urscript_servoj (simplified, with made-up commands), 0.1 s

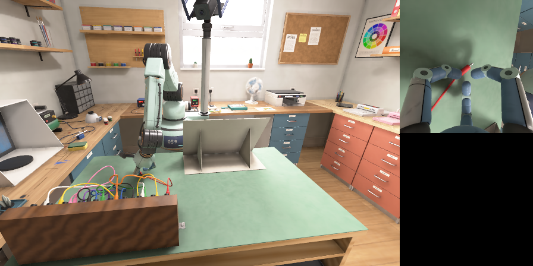R joints 10 47 102 -29 53 -144, 369 -171 846, -44 -34 -83, -86 43 29, 20, tips 0 -18 132, 16 9 133, -15 9 133. Torso joints 307. Base. Camera 1140 12 1339, -92 13 -38, 13 99 1
servoj([0.1711, 0.8279, 1.7849, -0.5133, 0.9295, -2.5190])
rq_move(219)
set_thumb([0.000, -0.018, 0.132])
set_index([0.016, 0.009, 0.133])
set_middle([-0.015, 0.009, 0.133])
set_torso([0.307])
set_base([0.000, 0.000, 0.0000])

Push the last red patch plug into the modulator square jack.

servoj([0.1744, 0.8522, 1.7766, -0.5231, 0.9131, -2.5095])
set_thumb([0.000, -0.018, 0.133])
set_middle([-0.016, 0.009, 0.133])
